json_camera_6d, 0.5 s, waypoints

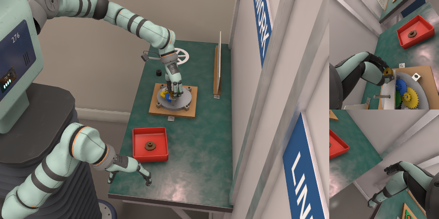R -95 189 901, 0 72 70, 100 -2 3, 81, tips 13 -10 103, 18 89 104, 3 90 105. L 33 -63 1263, 0 72 70, -51 -60 62, 18, tips 17 -24 104, 20 -56 106, 4 -54 105. Base. Camera 928, 1 -72 -70
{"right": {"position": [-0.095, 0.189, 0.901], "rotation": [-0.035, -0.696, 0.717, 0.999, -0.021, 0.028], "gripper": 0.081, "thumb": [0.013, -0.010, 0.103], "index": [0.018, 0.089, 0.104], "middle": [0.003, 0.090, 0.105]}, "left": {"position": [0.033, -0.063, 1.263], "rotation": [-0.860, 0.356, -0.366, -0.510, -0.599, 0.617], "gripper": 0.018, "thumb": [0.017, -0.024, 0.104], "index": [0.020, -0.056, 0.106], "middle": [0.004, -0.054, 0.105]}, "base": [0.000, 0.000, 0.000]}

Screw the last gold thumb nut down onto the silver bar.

{"right": {"position": [-0.095, 0.189, 0.901], "rotation": [-0.035, -0.696, 0.717, 0.999, -0.022, 0.028], "gripper": 0.081, "thumb": [0.013, -0.010, 0.103], "index": [0.018, 0.089, 0.104], "middle": [0.003, 0.090, 0.105]}, "left": {"position": [0.031, -0.064, 1.262], "rotation": [-0.861, 0.355, -0.365, -0.509, -0.606, 0.611], "gripper": 0.026, "thumb": [0.017, -0.019, 0.104], "index": [0.021, -0.062, 0.106], "middle": [0.003, -0.060, 0.105]}, "base": [0.000, 0.000, 0.000]}
